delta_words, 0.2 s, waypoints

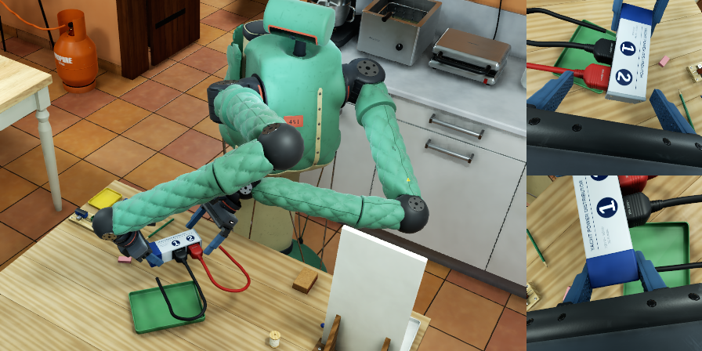R -231 1369 1349, 49 82 29, 50 1 -87, 55. L -106 1341 1400, -61 72 -34, -49 0 87, 110. Camera 1516, 4 62 79, 100 -6 0

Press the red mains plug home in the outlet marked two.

R up 1 tipright 1 close 10 L left 5 down 7 near 3 tipaway 0
